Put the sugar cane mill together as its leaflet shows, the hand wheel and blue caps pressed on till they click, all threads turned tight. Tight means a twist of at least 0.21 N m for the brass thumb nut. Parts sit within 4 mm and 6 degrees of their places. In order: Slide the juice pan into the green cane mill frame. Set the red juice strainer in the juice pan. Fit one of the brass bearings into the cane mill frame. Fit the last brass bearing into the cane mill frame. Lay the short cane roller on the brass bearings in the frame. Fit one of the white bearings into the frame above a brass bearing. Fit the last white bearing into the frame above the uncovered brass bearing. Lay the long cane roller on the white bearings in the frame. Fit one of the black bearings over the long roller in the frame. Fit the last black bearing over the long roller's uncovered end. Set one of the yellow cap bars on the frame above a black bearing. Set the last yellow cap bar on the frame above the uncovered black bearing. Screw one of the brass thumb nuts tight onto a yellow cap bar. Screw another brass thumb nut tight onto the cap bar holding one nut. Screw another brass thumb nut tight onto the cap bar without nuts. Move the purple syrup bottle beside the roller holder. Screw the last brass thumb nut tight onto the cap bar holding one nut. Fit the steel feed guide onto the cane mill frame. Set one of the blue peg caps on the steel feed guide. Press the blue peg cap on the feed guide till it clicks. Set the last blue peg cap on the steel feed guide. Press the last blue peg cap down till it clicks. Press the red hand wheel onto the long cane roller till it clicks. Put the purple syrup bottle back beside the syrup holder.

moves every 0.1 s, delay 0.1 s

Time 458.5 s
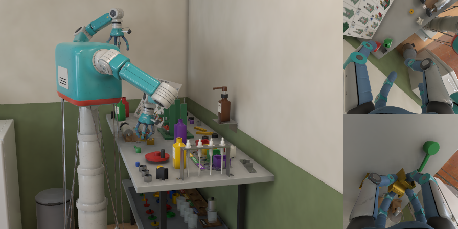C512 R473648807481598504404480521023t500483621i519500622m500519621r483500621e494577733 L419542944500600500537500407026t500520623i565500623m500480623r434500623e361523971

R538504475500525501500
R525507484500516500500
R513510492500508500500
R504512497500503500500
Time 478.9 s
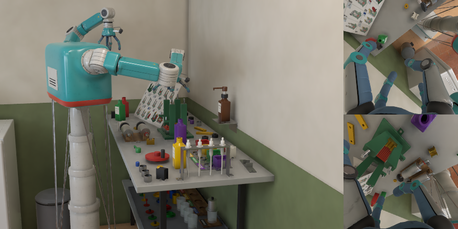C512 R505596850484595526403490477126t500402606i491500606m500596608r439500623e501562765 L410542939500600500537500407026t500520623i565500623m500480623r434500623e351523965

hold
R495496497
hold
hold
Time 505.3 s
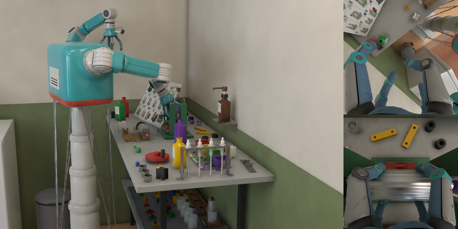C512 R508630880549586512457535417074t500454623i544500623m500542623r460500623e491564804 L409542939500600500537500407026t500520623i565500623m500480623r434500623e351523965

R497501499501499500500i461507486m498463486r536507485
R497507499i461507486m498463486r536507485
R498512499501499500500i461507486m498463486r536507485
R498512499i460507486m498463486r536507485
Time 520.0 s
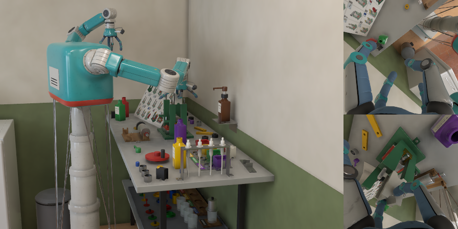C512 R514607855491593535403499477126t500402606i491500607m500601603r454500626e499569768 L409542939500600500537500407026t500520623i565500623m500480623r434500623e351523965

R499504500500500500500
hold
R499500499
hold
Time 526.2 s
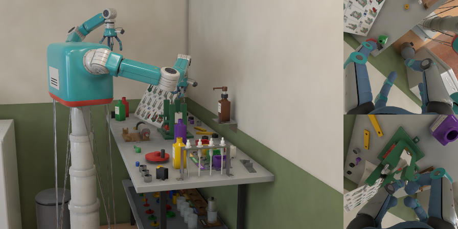C512 R514601854491593535403499477005t500500623i519500591m500519592r482500592e500567767 L409542939500600500537500407026t500520623i565500623m500480623r434500623e351523965

Rt500505494m500491503r499500499
Rt500505494m500502507
Rt500504494m500513509
Rt500504493m500514510
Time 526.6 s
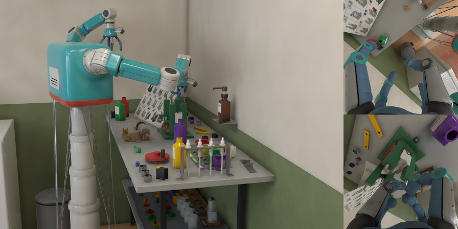C512 R514601854491593535403499477000t500506617i519500591m500517598r481500591e500567767 L409542939500600500537500407026t500520623i565500623m500480623r434500623e351523965

Rt500505493m500512508
Rm500508507
Rt500502497m500507506
Rm500506506
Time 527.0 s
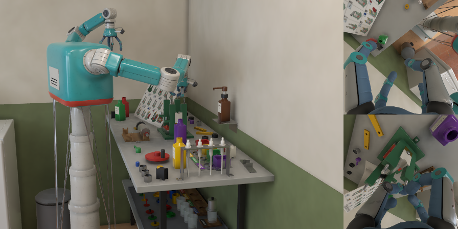C512 R514601854491593535403499477005t500511610i519500591m500530608r481500591e500567767 L409542939500600500537500407026t500520623i565500623m500480623r434500623e351523965

Rm500506505
Rm500506505
Rm500506505
Rm500506504
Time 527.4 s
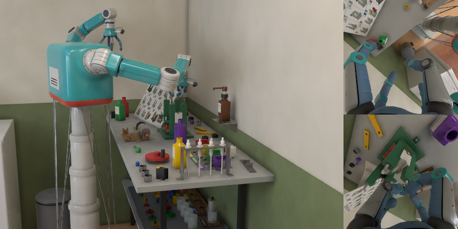C512 R514601854491593535403499477012t500511609i519500591m500537614r481500591e500567767 L409542939500600500537500407026t500520623i565500623m500480623r434500623e351523965

R499498498m500506504
R496494491m500507504
R493488483m500507503
R490480471m500507503
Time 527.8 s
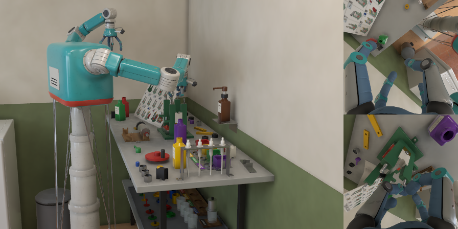C512 R513599851491593535403499477020t500511609i519500591m500545619r481500591e500566764 L409542939500600500537500407026t500520623i565500623m500480623r434500623e351523965

R488475462m500507503
R489478467m500507502
R491484477m500507502
R495492489m500508501
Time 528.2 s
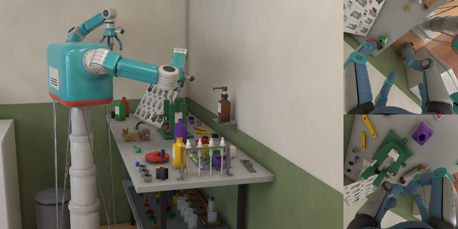C512 R508591838491593535403499477028t500511609i519500591m500553622r481500591e499563751 L409542938500600500537500407026t500520623i565500623m500480623r434500623e351523965

Rm500508501
Rm500508501
Rm500507501
Rm500504500
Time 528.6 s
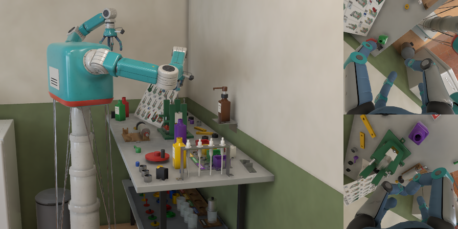C512 R508590837491593535403499477039t500511609i519500591m500564623r481500591e499562750 L409542939500600500537500407026t500520623i565500623m500480623r434500623e351523965

R499502499e500505500 L499503500e500504500
R499508499e500512500 L499509500e500511500
R499516500e500520501 L499516499e500518500
R500521500e500525501 L500521499e500522500
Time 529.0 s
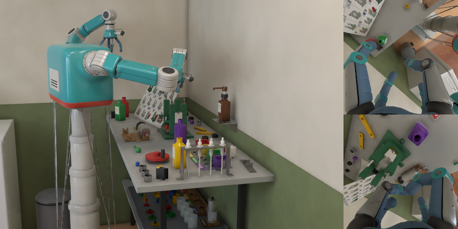C512 R508595837491593535403499477040t500511609i519500591m500564623r481500591e499567751 L409546939500600500537500407026t500520623i565500623m500480623r434500623e351527965

R500526500e499527500 L500526500e499524500
R499527500e499527500 L499526500e498524501
R499522500e500523500 L499521499e499521500
R499519499e500523500 L499520500e500521500
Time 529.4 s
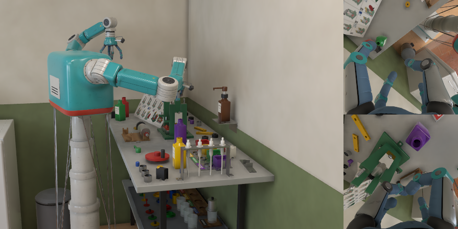C512 R508606837490593535403499477040t500511609i519500591m500564623r481500591e498578751 L409557939500600500537500407026t500520623i565500623m500480623r434500623e350537966

R499519499e500522500 L499519500e500522500
R499520500e500523500 L499520500e500522500
R500520500e500523501 L499520499e500522500
R499520500e500523500 L499520499e500521500
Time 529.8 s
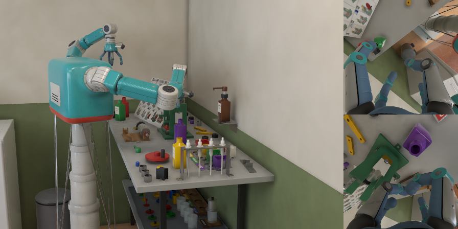C512 R508615837491593535403499477040t500511609i519500591m500564623r481500591e499588751 L409567939500600500537500407026t500520623i565500623m500480623r434500623e350546966

R499520500e500522500 L499520500e500521500
R499517499e501520500 L499517500e501520500
R499511499e502518501 L499512499e503519500
R500505500e501511501 L499506499e503512500
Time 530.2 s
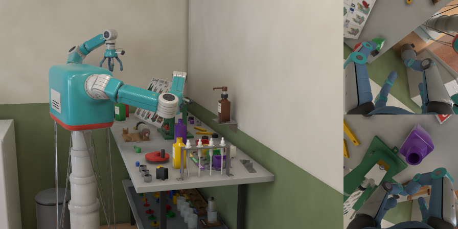C512 R508623837490593535403499477040t500511609i519500591m500564623r481500591e499597751 L409575939500600500537500407026t500520623i565500623m500480623r434500623e351555966

R500500500
hold
hold
hold
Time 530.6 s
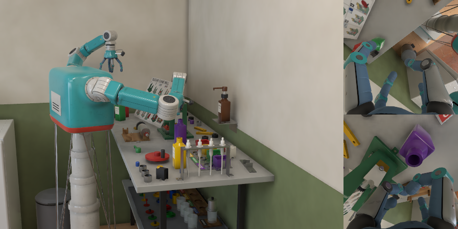C512 R508623837491593535403499477040t500511609i519500591m500564623r481500591e499598751 L409575939500600500537500407026t500520623i565500623m500480623r434500623e351556966

R503500496498507502500
R508499491496515504500
R514499485494526507500
R519499480492535509500
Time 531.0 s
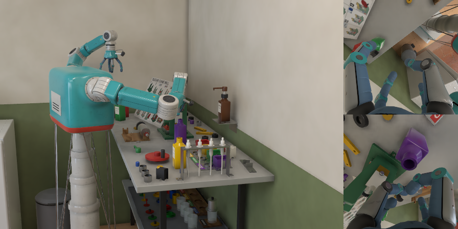C512 R513623832492595531401490506040t500511609i519500591m500564623r481500591e499597750 L409575939500600500537500407026t500520623i565500623m500480623r434500623e351556966

R523499477491542509500
R524498476491544509500
R524498476491545508500
R524498476491545507500
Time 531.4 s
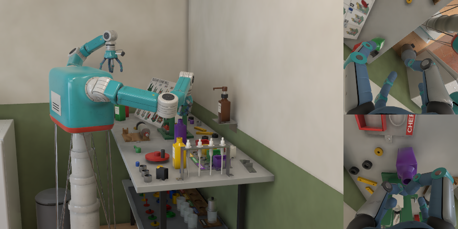C512 R522623823496597523422483560040t500511609i519500591m500564623r481500591e499593747 L409575939500600500537500407026t500520623i565500623m500480623r434500623e351556966

R523499476492545506500
R524499476492546504500
R524499476493546503500
R524499476493546502500
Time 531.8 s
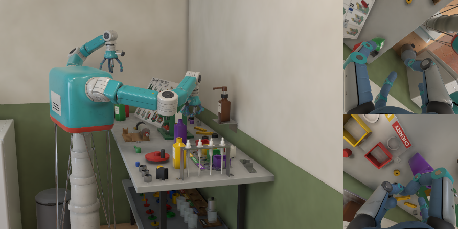C512 R533623813501599512479488597040t500511609i519500591m500564623r481500591e499591745 L409575939500600500537500407026t500520623i565500623m500480623r434500623e351556966

R523500476494546501500
R523502477495547500500
R523506477495547498500
R522510478495546497500
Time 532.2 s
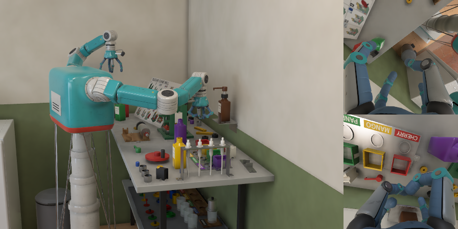C512 R544625802505600502547496588040t500511609i519500591m500564623r481500591e499590745 L409575939500600500537500407026t500520623i565500623m500480623r434500623e351556966

R522512478496546496500
R522512478497547495500
R522513477497548494500
R522513478498546493500
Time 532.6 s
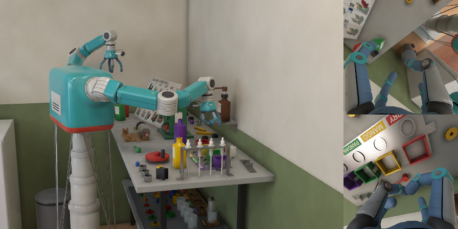C512 R554631792509599492593494537040t500511609i519500591m500564623r481500591e499592746 L409575939500600500537500407026t500520623i565500623m500480623r434500623e351556966

R522513478498546491500
R523512477498547490500
R522512478499546488500e501502505
R522512479500545487500e501504507
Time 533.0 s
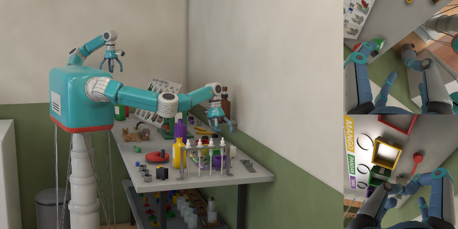C512 R564637783514597481594481470040t500511609i519500591m500564623r481500591e499594749 L409575939500600500537500407026t500520623i565500623m500480623r434500623e351556966

R522511478500544487500e501505510
R520511480500540487500e502505512
R515508485500531489500e501503509
R509505490500520492500
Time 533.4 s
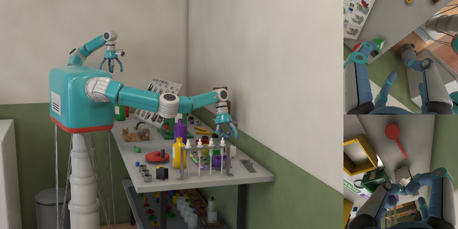C512 R573642774517594472554467423040t500511609i519500591m500564623r481500591e500596753 L409575939500600500537500407026t500520623i565500623m500480623r434500623e351556966

R504501495500510496500
R501499498
hold
hold
R497502500500501500500t500501498
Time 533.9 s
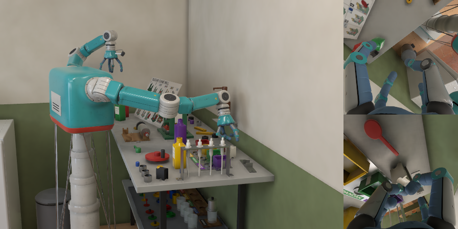C512 R574643773518594471549466420040t500511609i519500591m500564623r481500591e500596754 L409575939500600500537500407026t500520623i565500623m500480623r434500623e351556966

R494507501500502500500
R493512502501502500500
R493516501501502500500
R495519500500502500500
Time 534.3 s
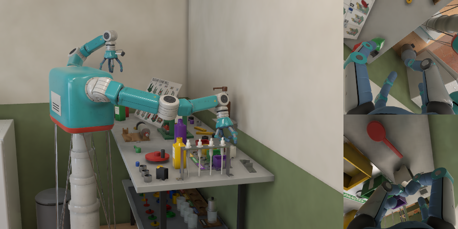C512 R572648773517594471547467418039t500512607i519500591m500564623r481500591e499599753 L409575939500600500537500407026t500520623i565500623m500480623r434500623e351556966

R498518500
R500514498
R501508497
R500503497
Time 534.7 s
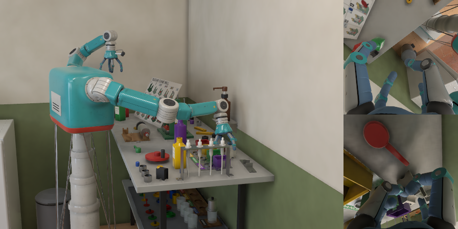C512 R572654773517594471546466418039t500512607i519500591m500564623r481500591e499602754 L409575939500600500537500407026t500520623i565500623m500480623r434500623e351556966

R500500498
R500499498
hold
hold
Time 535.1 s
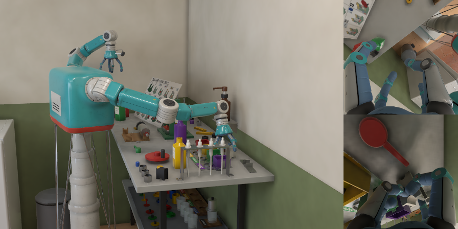C512 R572655772517594471546466418039t500512607i519500591m500564623r481500591e498602754 L409575939500600500537500407026t500520623i565500623m500480623r434500623e351556966

Rm500492501
Rm500491502
Rm500491502
Rm500491501
Rm500491501
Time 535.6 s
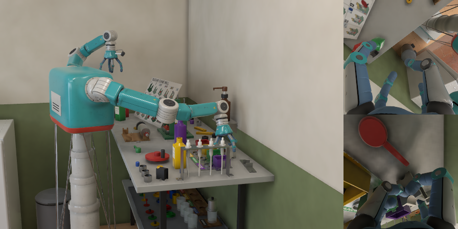C512 R572655772517594471546466418029t500512607i519500591m500555625r481500591e498602754 L409575939500600500537500407026t500520623i565500623m500480623r434500623e351556966

Rm500491501
Rm500491500
Rm500491500
Rt500500498m500491500
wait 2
